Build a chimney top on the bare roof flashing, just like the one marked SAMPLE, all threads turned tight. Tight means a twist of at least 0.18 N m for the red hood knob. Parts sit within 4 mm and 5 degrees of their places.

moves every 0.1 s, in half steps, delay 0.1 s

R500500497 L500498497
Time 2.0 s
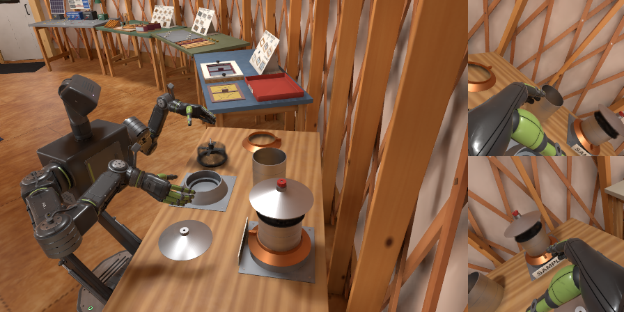C532 R449668479568548555560505420096t515488623i521606624m504606625r487607622l472604602e384645400 L459656581542533416411496454096t515512623i521394624m504394625r487393622l472396602e379706620

R500496497 L500494497
R500486497e500488500 L500486497e500488500
R500474497e501474501 L500474497e499476499
R500464497e501464501 L500462497e499464499
R499454499e501456501 L500454497e503456503
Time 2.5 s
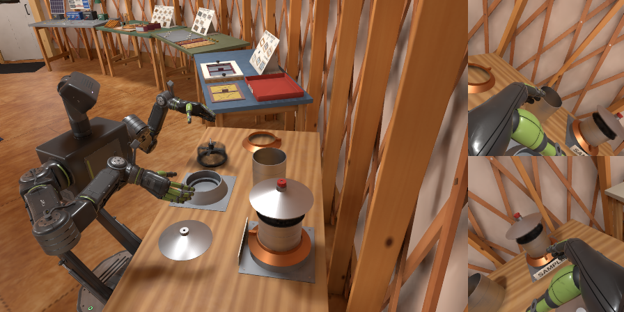C532 R449662479568548555560505420096t515488623i521606624m504606625r487607622l472604602e383640400 L459651581542533416411496454096t515512623i521394624m504394625r487393622l472396602e379700620

R499448499e500452500 L499448499e507452507
R501454499e500456500 L499452499e504456504
R501458499e500460500 L500458497e500460500
R500460497e500460500 L500458497e500460500
R500462497e500462500 L500460497e499462499
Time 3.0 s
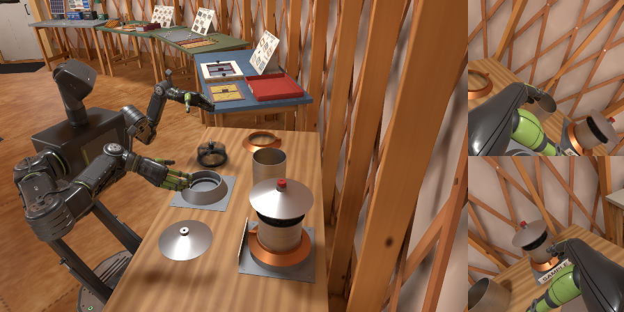C532 R450650479568548555560505420096t515488623i521606624m504606625r487607622l472604602e383628400 L459639581542533416411496454096t515512623i521394624m504394625r487393622l472396602e380688622

R499462499e500462500 L500460497e499462499
R499458499e501460501 L500458497e500460500
R499460499e500462500 L500460497e499462499
R500462497e500462500 L499460499e499462499
R500460497e500460500 L499460499e499462499
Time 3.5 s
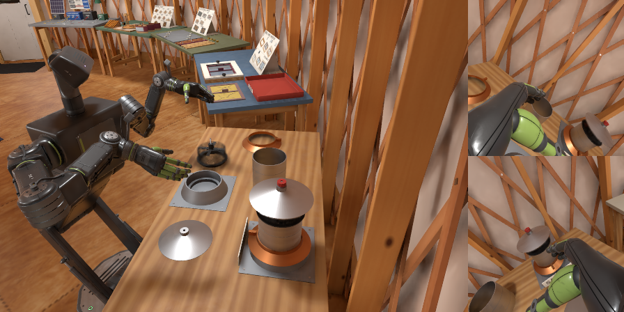C532 R449640479568548555560505420096t515488623i521606624m504606625r487607622l472604602e383620400 L459629581542533416411496454096t515512623i521394624m504394625r487393622l472396602e380680621

R500458497e500460500 L499458499e500460500
R499460499e501460501 L500458497e500460500
R499460499e501460501 L500460497e499460499
R499460499e500462500 L499460499e499462499
R499466499e500466500 L499464499e497466494
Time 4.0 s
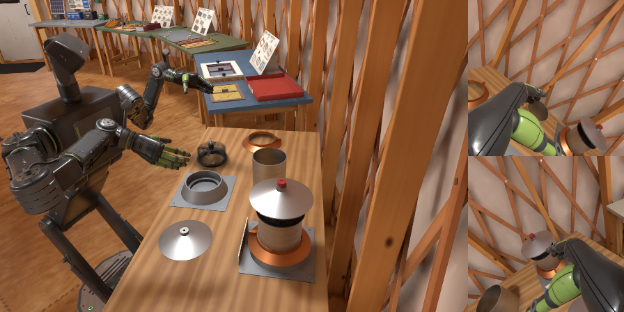C532 R450628479568548555560505420096t515488623i521606624m504606625r487607622l472604602e383606400 L459617581542534416411496454096t515512623i521394624m504394625r487393622l472396602e380667621

R499476499e503472500 L499474499e493474490
R499488499 Le492486491
L499496499
hold
hold
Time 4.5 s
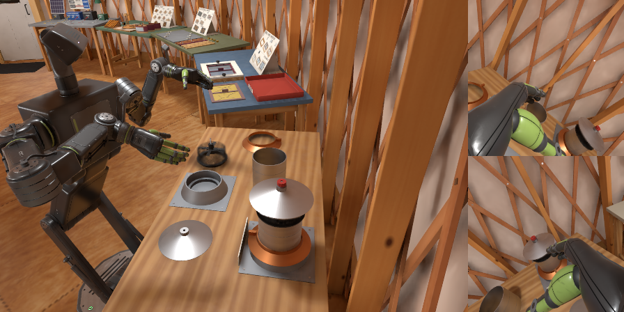C532 R450626479568548555560505420096t515488623i521606624m504606625r487607622l472604602e384603400 L459614581542533416411496454096t515512623i521394624m504394625r487393622l472396602e378663620

L497496497
hold
B498503498
B493511494
B487520490
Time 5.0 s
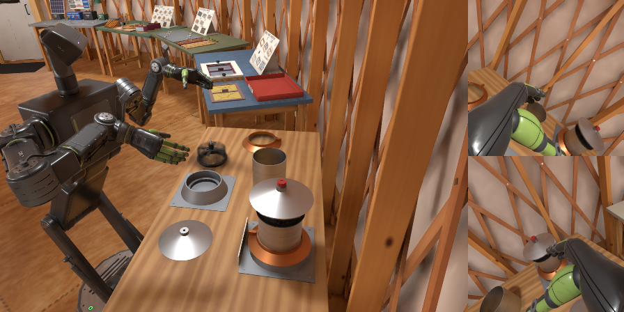C532 R449626479569548555560506420096t515488623i521606624m504606625r487607622l472604602e383603402 L459614581541534416411496455096t515512623i521394624m504394625r487393622l472396602e379663622

B481529486
B476537482
B472544478
B469549475
B467552474
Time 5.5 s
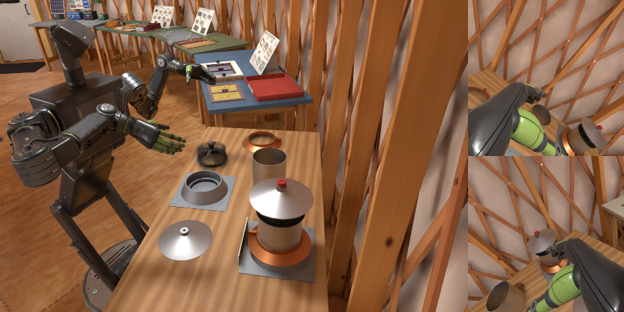C532 R444625498573548549554505416096t515488623i521606624m504606625r487607622l472604602e373603425 L462614600535533413408496461096t515512623i521394624m504394625r487393622l472396602e385663645

B465555472
B464557471
B465556471
B466553473
B468550475
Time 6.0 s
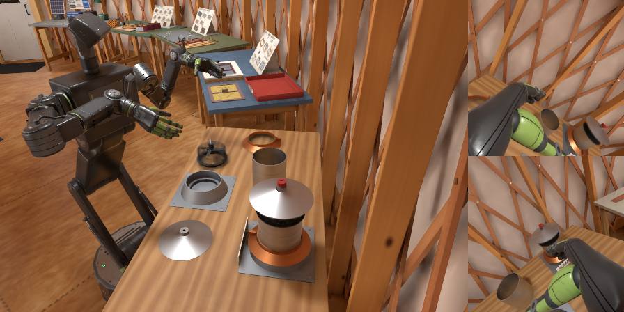C532 R440625525577548541544505411096t515488623i521606624m504606625r487607622l472604602e361603460 L469614624526533409404496472096t515512623i521394624m504394625r487393622l472396602e397663676

B472544478
B476538481
B480530485
B485523488
B491514493
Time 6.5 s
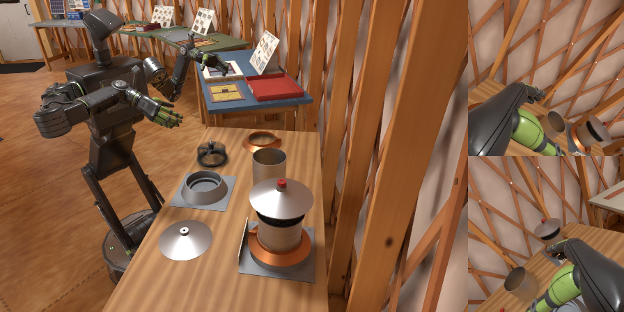C532 R439625541580548536538505408096t515488623i521606624m504606625r487607622l472604602e356603479 L474614638520533408403496478096t515512623i521394624m504394625r487393622l472396602e405663694

hold
hold
hold
hold
hold
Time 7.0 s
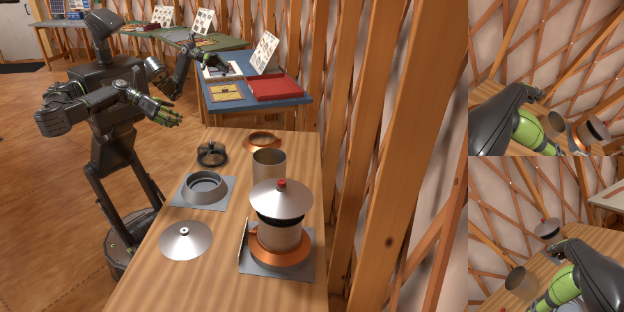C532 R439625542580548536538506408096t515488623i521606624m504606625r487607622l472604602e355603483 L474614638519534408402496479096t515512623i521394624m504394625r487393622l472396602e407663697

hold
hold
R497498497
hold
hold
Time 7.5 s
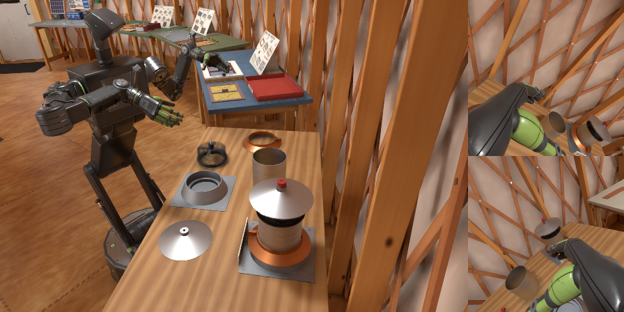C532 R439625543580548535538505408096t515488623i521606624m504606625r487607622l472604602e355603484 L475614639519533408402496479096t515512623i521394624m504394625r487393622l472396602e407663697

L507508504503498500500t500494501i500506501m500507500r500507500l500505503
L521520513506496503500t500489501i500512501m500512500r500512500l500509505
L535536519513492505500t500488501i500514501m500512500r500512500l500509504
L545552524520486506500t500487500i500512500m500512500r500512500l501510504
L550564527522484509500t500488500i500511500m500512500r500512500l501508503
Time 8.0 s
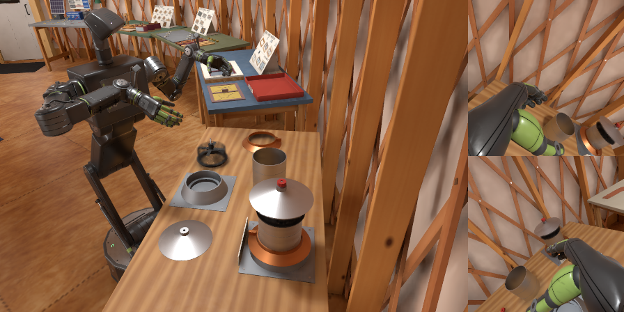C532 R439625543580548536538505408096t515488623i521606624m504606625r487607622l472604602e355603484 L481620643522540411404495474078t515500624i521408626m504406625r488405622l472405607e406663698

L552568528525482512500t500488500i500511500m500512500r500512500l500516502
L552570525527480513500t500487500i500511500m500512500r500512500l500514501
L552572525527480513500t500489500i500512500m500512500r500512500l500510499
L552574525527482513500t500490500i500512500m500512500r500512500l500509499
L550574527525482515500t500491500i500513500m500512500r500512500l500511500
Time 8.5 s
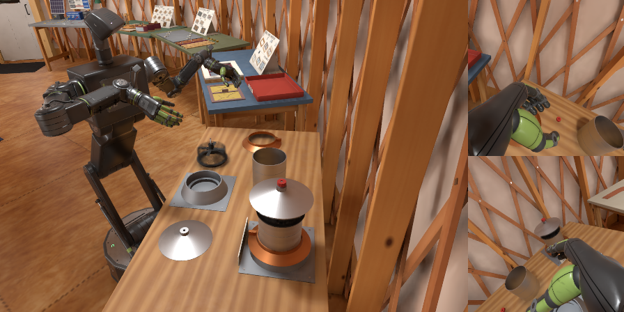C532 R439625543580548536538505408096t515488623i521606624m504606625r487607622l472604602e355603484 L495641651530562427410492457042t515482624i521426626m504425625r488425622l473424609e406659701

L550574527525482515500t500491500i500506500m500507500r500507500l500505500
L550574524524482516500t500491500i500506500m500505500r500505500l500505500
L552574525524480519500t500496500m500504500r500504500l500503500e541476511
L552574525524480519500t500500499i500502500m500501500r500503500e548472510
L550574524522482517500t500494498i500504498m500503499e554472504
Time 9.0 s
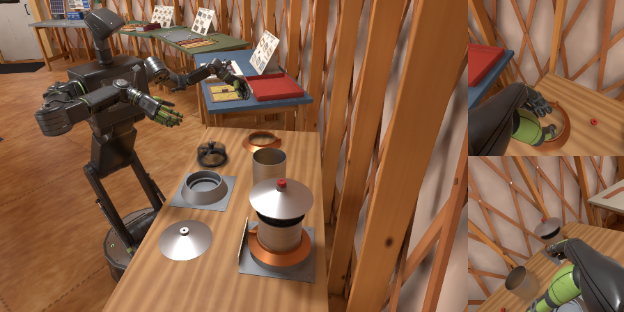C532 R439625543580548536538505408096t515488623i521606624m504606625r487607622l472604602e355603484 L510663660528581449420490441019t515471625i521437626m504436626r488436622l472434609e414654703

L550574524521482519500t500498500i500500499m500501500
L552574525519482520500i500499500
L553576524518484522500
L552576522518484522500
L550574524518484522500e578458478
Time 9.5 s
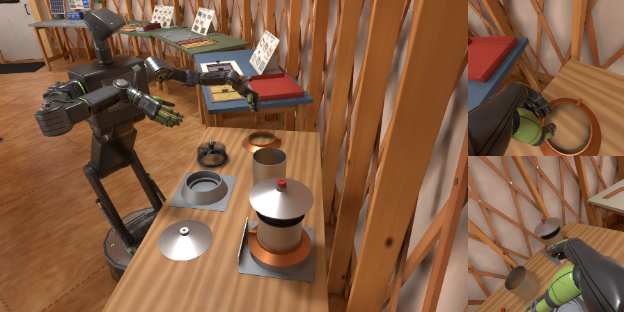C532 R439625543580548535538505408096t515488623i521606624m504606625r487607622l472604602e355603484 L524685667517593468433488427017t515469624i521437625m504437625r488437622l472435609e430647702

L545568524517484520500e577456473
L539560521512486519500e570468466
L536556521511486517500e563488456
L532552522510488516500e549516447
L531552521510490516500e540542434
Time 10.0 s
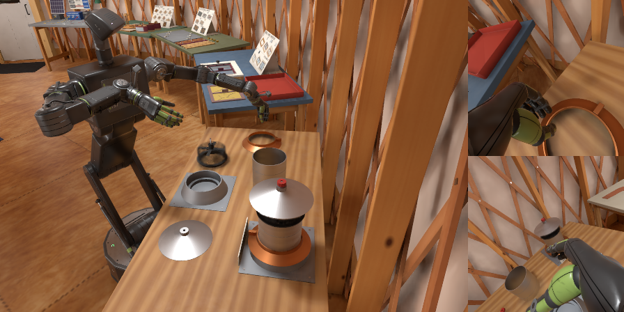C532 R439625542580548536538505408096t515488623i521606624m504606625r487607622l472604602e355603484 L537706675501599483447486416017t515469624i521437625m504437625r488437622l472435609e453640691

L524546513508492514500e533550430
L517536506507494510500e525540440
L507522502506496506500
hold
L497498500
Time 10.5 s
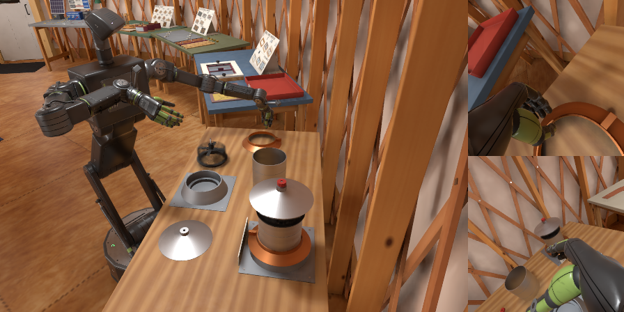C532 R439625542580548536538505408096t515488623i521606624m504606625r487607622l472604602e355603484 L541714677493599488453486413017t515469624i521437625m504437625r488437622l472435609e458648678

hold
hold
L494506503
L491518508
L491532508
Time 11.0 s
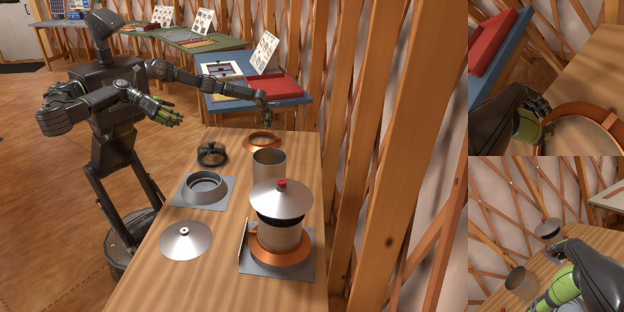C532 R439625542580548536538505408096t515488623i521606624m504606625r487607622l472604602e355603484 L541716678493599488453486413017t515469624i521437625m504437625r488437622l472435609e458649678

L493542504
L497538500
L497526500
L497510500
hold
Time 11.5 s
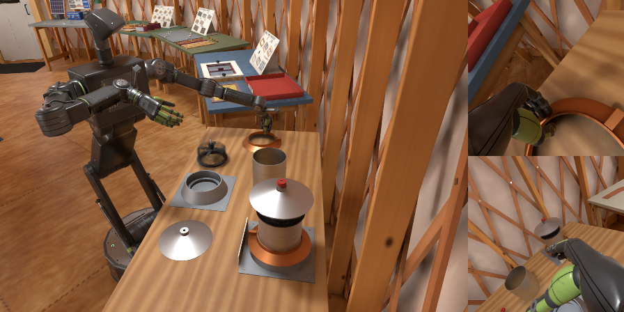C532 R440625542580548536538505408096t515488623i521606624m504606625r487607622l472604602e355603484 L540725678493599488453486413017t515469624i521437625m504437625r488437622l472435609e458652675

hold
Lt500495500i500505500m500505500r500505500l500505500
hold
Lt500495500i500505500m500506500r500505500l500505500
Lt500495500i500505500m500506500r500505500l500505500
Lt500496500i500505500m500506500r500505500l500505500
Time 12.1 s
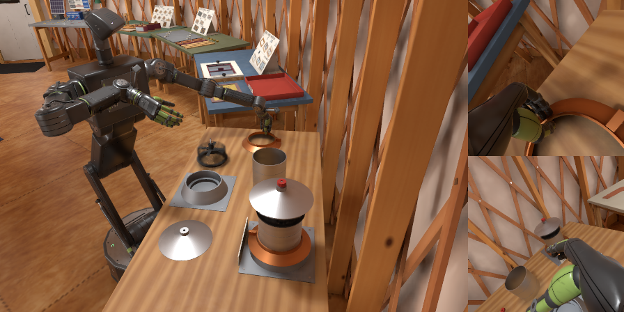C532 R439625543580548536538505408096t515488623i521606624m504606625r487607622l472604602e355603484 L540725678493599488453486413008t515465624i521442625m504441626r488441622l472439609e458652675

Lt500501500i500505500m500506499r500505500l500505500
Lt500496499m500503499r500506500l501506500
Lt502479492i499509496m500506496
Lt504463482i499516491m501509494
Lt506457474i498520488m501512493
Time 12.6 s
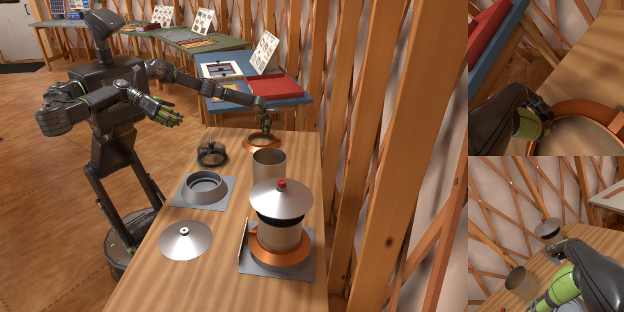C532 R439625542580548536538505408096t515488623i521606624m504606625r487607622l472604602e355603484 L540725678493599488453487413002t515464625i521448625m504446625r487450622l473448609e458652675

Lt506459475i497521488m501510495
L497494500i495520490r500501500l500501500
L497486500t506460476
L497470500i497521489m500512494
L497460500i497522488r501506497
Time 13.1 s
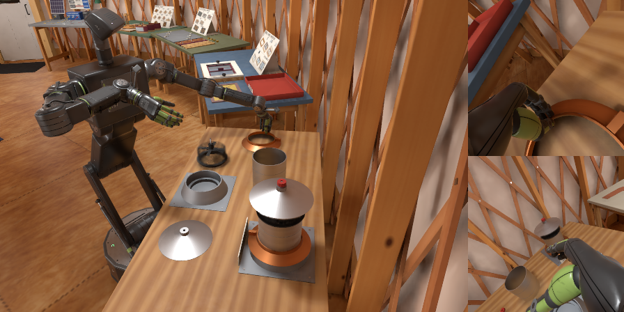C532 R440625543580548536538505408096t515488623i521606624m504606625r487607622l472604602e355603484 L540724678494599489453487413000t515460624i522447625m505447625r487450622l473449609e458652675

L497458500
L497466500
L497480500i498523487m503509495r501500500
hold
L497496500497500500500
